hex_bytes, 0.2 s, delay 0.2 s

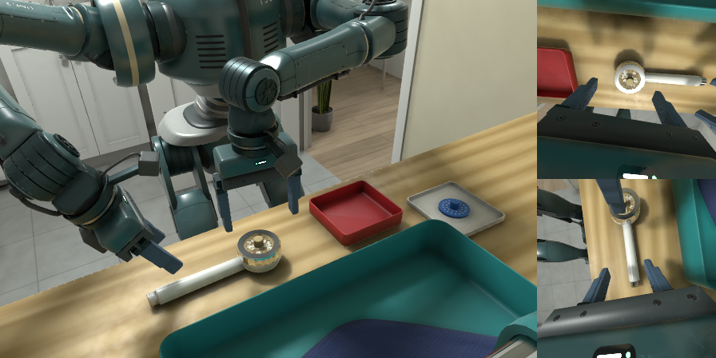R -173 420 453, 42 87 27, 52 1 -85, 60. L -32 410 516, 1 100 1, -95 1 -33, 96. Base. Camera 511, -3 56 83, 100 5 0

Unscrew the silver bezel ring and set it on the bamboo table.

7FE8048087FC80580A74B80280A805800800800209800800800
